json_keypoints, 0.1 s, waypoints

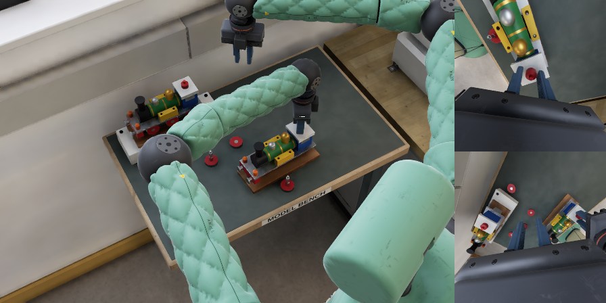R 835 -387 301, 0 0 -100, -80 -59 0, 23. L 636 -420 149, -1 1 -100, 70 -72 -1, 29. Base. Camera -73 438 1552, 45 -37 -81, -67 -74 -4
{"right": {"points": [835.1, -387.4, 421.0, 852.6, -374.6, 301.0, 817.7, -400.3, 301.0]}, "left": {"points": [636.6, -420.6, 269.4, 652.9, -437.7, 149.2, 618.6, -402.3, 149.6]}, "base": [0.0, 0.0, 0.000]}

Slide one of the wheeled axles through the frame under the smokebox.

{"right": {"points": [835.4, -387.4, 421.0, 853.0, -374.5, 301.0, 818.0, -400.2, 300.9]}, "left": {"points": [636.7, -421.7, 270.1, 660.4, -419.3, 149.9, 611.2, -423.1, 150.3]}}
